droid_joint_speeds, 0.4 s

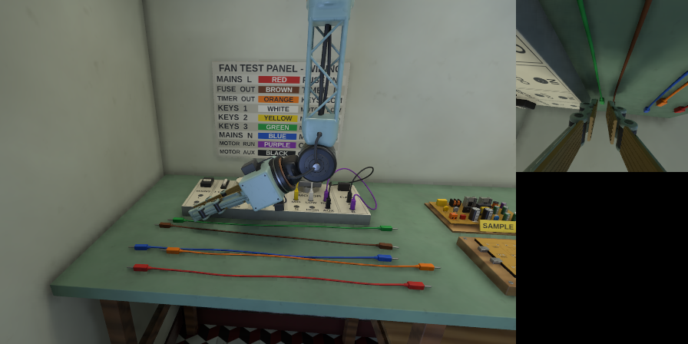R joints 68 67 114 120 61 -1, 566 -643 45, 86 -12 -50, 14 99 0, 20. Torso joints 241. Base. Camera 361 2 416, 8 -93 -36, -100 -8 1

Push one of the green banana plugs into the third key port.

[-0.14, 0.05, -0.15, 0.09, -0.06, 0.10, 0.89, 0.000, 0.000, 0.000, 0.000]
